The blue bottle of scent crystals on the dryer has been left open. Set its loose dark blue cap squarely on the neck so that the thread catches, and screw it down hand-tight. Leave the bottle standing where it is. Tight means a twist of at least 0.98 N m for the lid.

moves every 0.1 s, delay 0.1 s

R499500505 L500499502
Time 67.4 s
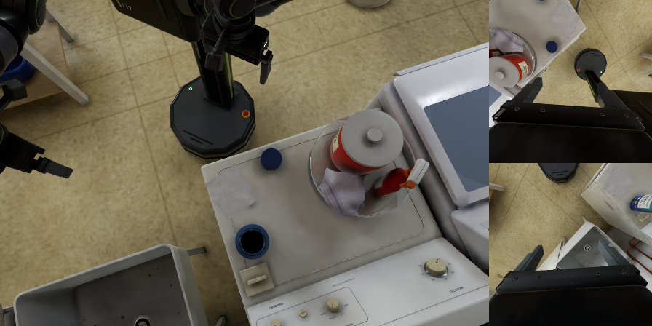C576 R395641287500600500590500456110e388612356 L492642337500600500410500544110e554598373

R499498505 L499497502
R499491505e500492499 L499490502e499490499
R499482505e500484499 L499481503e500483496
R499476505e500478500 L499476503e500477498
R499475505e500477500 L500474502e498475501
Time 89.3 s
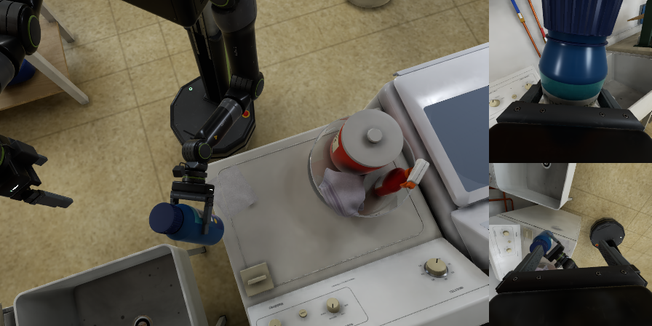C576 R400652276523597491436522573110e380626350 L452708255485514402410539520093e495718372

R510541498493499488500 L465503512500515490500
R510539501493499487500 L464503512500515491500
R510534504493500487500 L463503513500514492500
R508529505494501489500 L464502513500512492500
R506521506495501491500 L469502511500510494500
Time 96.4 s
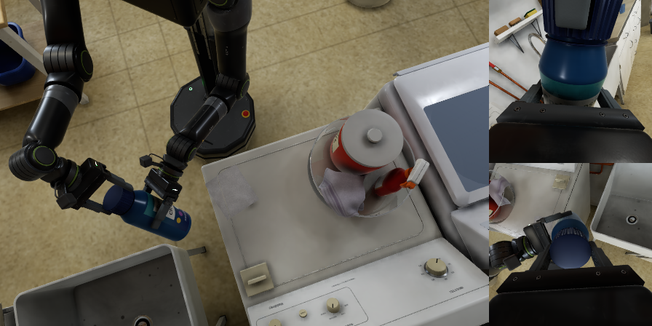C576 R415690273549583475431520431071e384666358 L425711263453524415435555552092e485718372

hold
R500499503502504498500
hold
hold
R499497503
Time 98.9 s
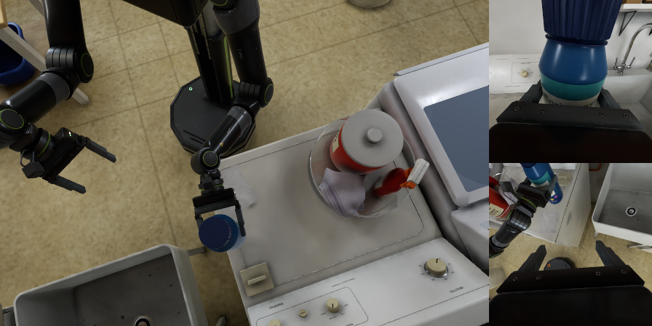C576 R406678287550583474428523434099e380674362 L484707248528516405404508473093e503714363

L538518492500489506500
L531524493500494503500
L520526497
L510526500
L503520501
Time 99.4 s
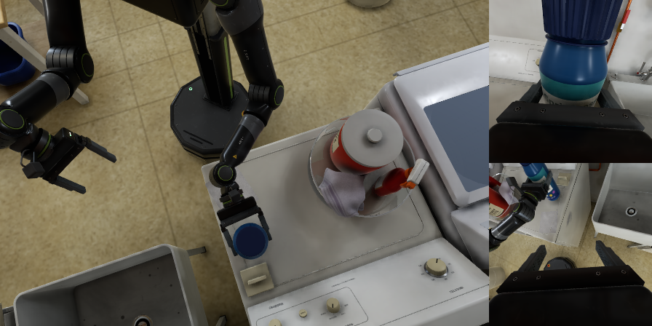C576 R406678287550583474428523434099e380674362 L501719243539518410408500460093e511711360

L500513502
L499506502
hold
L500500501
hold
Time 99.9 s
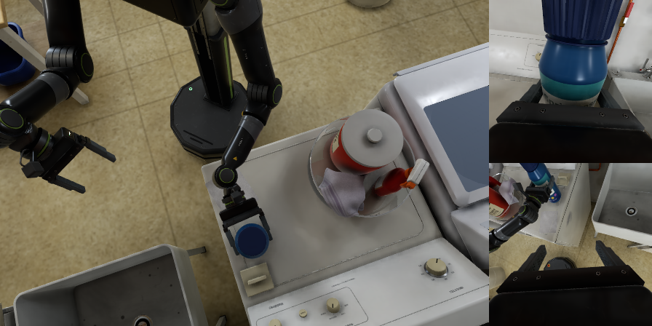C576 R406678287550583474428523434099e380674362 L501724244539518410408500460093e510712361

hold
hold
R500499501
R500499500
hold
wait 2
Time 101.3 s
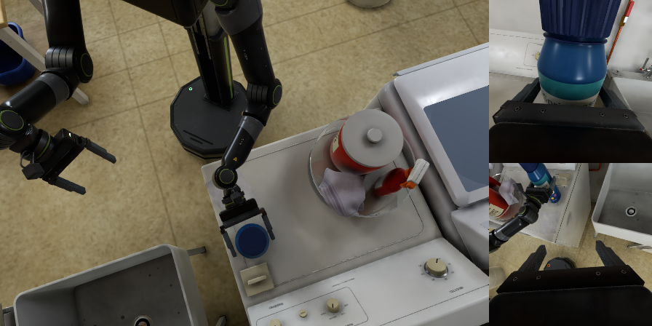C576 R406678287550583475428523434099e380673362 L501725243539518410408500460109e510712360

L491497522
L487495534
L484491541
L483486542
L485483538
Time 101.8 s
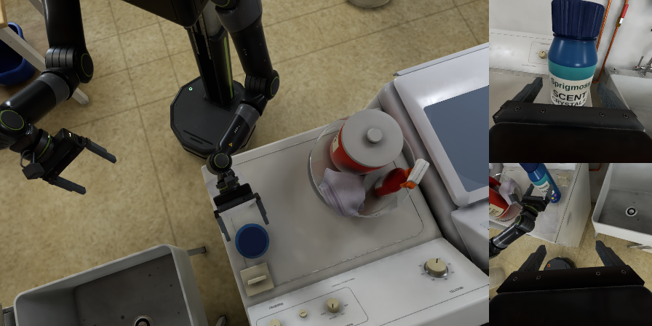C576 R406678287550583475428523434099e380673362 L495722259539519410408500460109e506717376

L487481532
L489481525
L493485517
L497492508
hold
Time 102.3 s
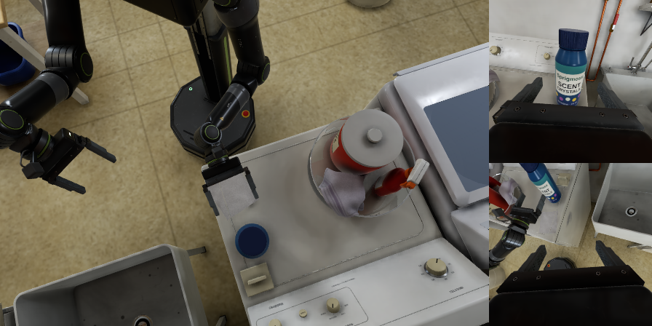C576 R406678287550583474428523434099e380673362 L489714272539519410408500460109e501719385

hold
hold
hold
hold
hold
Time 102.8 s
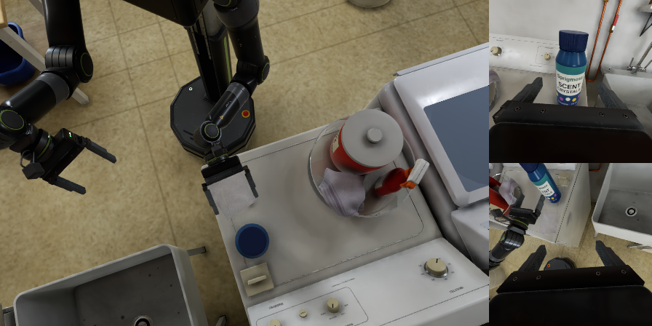C576 R406678287550583474428523434099e380673362 L489713272539518410408500460109e501719386

hold
hold
hold
hold
hold
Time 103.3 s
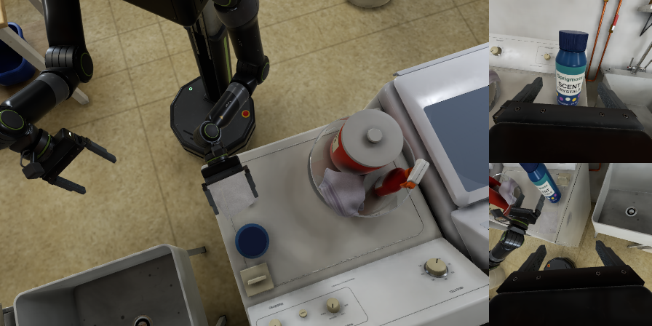C576 R406678287550583474428523434099e380673362 L489713272539518410408500460109e501719386

done
